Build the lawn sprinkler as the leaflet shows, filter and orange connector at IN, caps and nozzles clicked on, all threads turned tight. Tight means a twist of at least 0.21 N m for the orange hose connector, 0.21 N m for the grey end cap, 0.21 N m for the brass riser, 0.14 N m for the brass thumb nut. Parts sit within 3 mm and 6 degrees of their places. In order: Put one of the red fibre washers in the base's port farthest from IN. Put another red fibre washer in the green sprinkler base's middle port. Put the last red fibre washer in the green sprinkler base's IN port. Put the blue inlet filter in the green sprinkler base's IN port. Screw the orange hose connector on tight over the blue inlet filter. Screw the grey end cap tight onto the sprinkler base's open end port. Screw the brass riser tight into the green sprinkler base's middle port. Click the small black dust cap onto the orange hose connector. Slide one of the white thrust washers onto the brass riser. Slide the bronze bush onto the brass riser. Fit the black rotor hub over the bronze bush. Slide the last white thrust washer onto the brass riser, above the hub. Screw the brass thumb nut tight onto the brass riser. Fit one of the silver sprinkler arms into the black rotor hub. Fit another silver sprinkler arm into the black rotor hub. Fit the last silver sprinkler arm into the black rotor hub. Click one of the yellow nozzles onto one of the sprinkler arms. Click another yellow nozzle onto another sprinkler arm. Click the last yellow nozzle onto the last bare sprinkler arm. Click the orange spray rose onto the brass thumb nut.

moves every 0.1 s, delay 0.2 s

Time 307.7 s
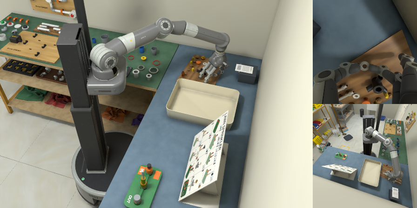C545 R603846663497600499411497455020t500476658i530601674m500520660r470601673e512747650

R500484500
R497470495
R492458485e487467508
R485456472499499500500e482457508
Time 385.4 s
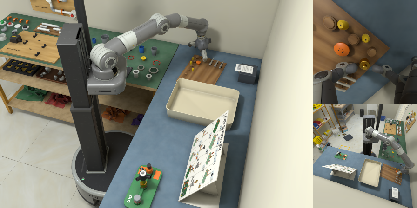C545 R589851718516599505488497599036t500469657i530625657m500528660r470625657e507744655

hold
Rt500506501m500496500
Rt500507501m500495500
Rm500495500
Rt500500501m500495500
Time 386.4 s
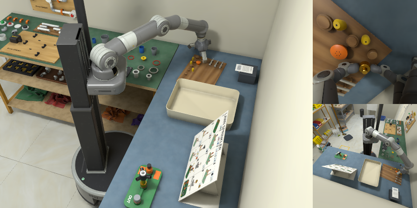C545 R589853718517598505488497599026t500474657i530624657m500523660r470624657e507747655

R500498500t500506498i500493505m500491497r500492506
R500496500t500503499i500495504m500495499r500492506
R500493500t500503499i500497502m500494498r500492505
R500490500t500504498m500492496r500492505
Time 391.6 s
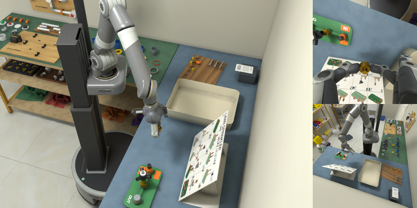C545 R504799500518598502510497599024t500475657i530605673m500522660r470594676e456668566

R485504461e489510470
R485505458e487512467
R482508452499501500500e485517462
R480514447499502500500e483522457
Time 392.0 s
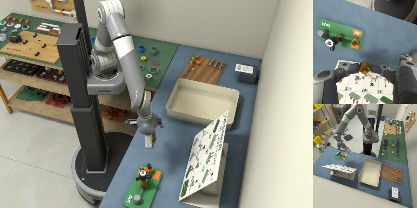C545 R498800484517598501512497599024t500475657i530605672m500522660r470594676e454672555

R480521447499502499500e484526456
R483524456500502499500e486527461
R490522474e488521473
R496516489499501500500e491512485
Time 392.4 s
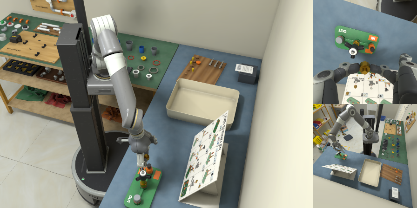C545 R489806461518598500514497599024t500475657i530605672m500522660r470594676e447681536

R499508497
hold
R501500501499500500500
hold
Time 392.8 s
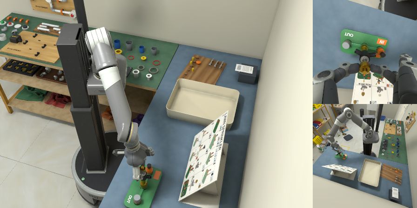C545 R486814454518598500516497599024t500475657i530605672m500522660r470594676e443688528

hold
R500503501499500499500
R499506501499500498500e491501497
R499507501499500498500e489503495
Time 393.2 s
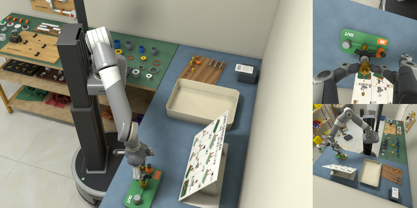C545 R486814454518598500516498599024t500475657i530605672m500522660r470594676e444688528

R500508501e492504495
R501507501e495504495
R500505500e495503496
R500503500
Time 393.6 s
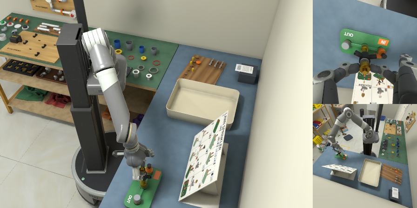C545 R486818454520598498516499599024t500475657i530605672m500522660r470594676e440689526

hold
hold
R500500501500517500500
R500500501500535500500
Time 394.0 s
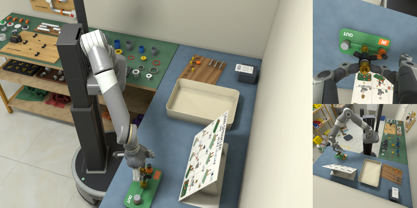C545 R486818454520598498516499599023t500475657i530605672m500522659r470594676e439690525

R501500502500542500500
R501500502500543500500
R501500501500544500500
R501500501500545500500
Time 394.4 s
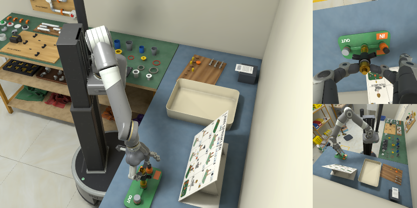C545 R486818454518598490555498583023t500475657i530605672m500522659r470594676e445686530

R501500501500545501500
R501500501500545501500
R502501501500546501500
R501501501500548500500
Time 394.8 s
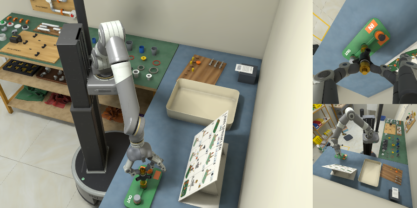C545 R486819454508598482595498530023t500475657i530605672m500522659r470594676e458684536

R501500500500550500500
R501500500500552501500e544520511
R501501500500553501500
R501501499500553501500
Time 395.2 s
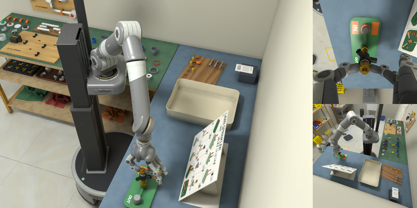C545 R486819454494598481591497458023t500475657i530605672m500522659r470594676e475688542

R501500499500553500500
R500500499500553500500
R500501499500553500500
R500501499500553500500
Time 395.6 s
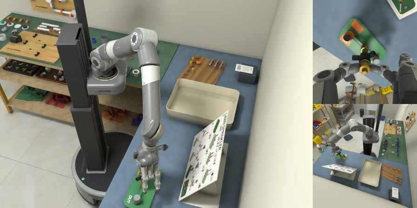C545 R487819454482598492531498405023t500475657i530605672m500522659r470594676e491699543

R499500499500553500500
R499500499500553500500
R499501499500553500500
R499501500500553499500
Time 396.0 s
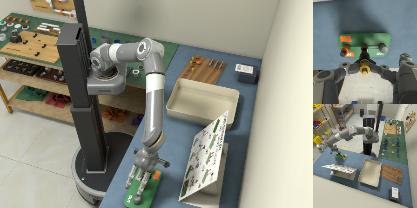C545 R486819454482598508451498413023t500475657i530605672m500522659r470594676e496710538

R499500500500553499500e502515492
R499500500500553500500
R499501501500553500500
R499500501500553499500
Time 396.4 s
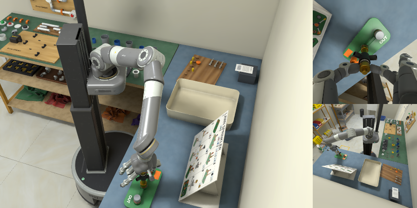C545 R486819454494598519403498476023t500475657i530605672m500522659r470594676e497718534

R499500501500553500500
R499500501500553500500e513513507
R499500502500553500500
R499501502500553500500
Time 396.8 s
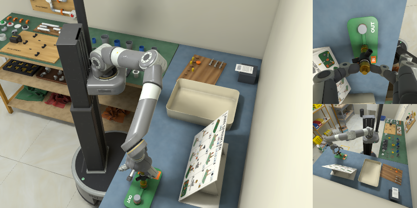C545 R486819454510598517416499555023t500475657i530605672m500522659r470594676e500722534

R500501502500552500500
R500500502500548500500
R500500502500542500500e519523517
R500500501500526500500
